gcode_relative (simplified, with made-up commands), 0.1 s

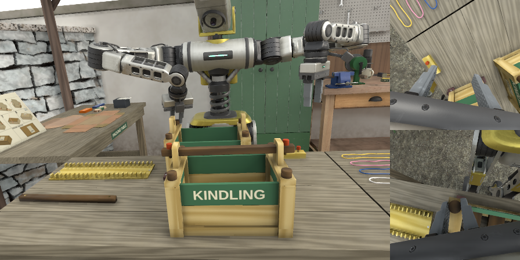R 207 -176 175, -44 -18 -88, -38 93 0, 22. L 340 299 257, 0 0 -100, 74 -67 0, 67. Base. Camera 1173 2 433, -95 -10 -30, -9 99 -7

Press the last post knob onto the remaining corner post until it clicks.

T1 G91 G1 X0.0 Y0.0 Z0.0 A0.0 B0.0 C0.0 S0.2
